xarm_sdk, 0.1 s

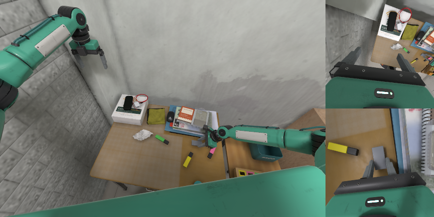R 479 -312 26, 16 48 -86, 95 -32 0, 35. L 773 246 474, 1 1 -100, -20 -98 -1, 110. Base. Head -8 50. Camera 133 -12 858, 63 -9 -77, -15 -99 0
right.set_servo_cartesian([479.1, -312.2, 26.4, -179.9, -30.4, 71.4])
right.set_gripper_position(268)
left.set_servo_cartesian([772.7, 246.4, 473.6, -179.4, -0.2, -11.7])
left.set_gripper_position(850)
base.move(0.0, 0.0, 0.0)
head.move(-8.3, 50.4)

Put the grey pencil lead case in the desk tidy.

right.set_servo_cartesian([479.0, -311.6, 46.8, -179.8, -30.5, 71.4])
right.set_gripper_position(200)
left.set_servo_cartesian([772.6, 246.2, 473.7, -179.4, -0.2, -11.7])
base.move(0.1, 0.0, 0.0)
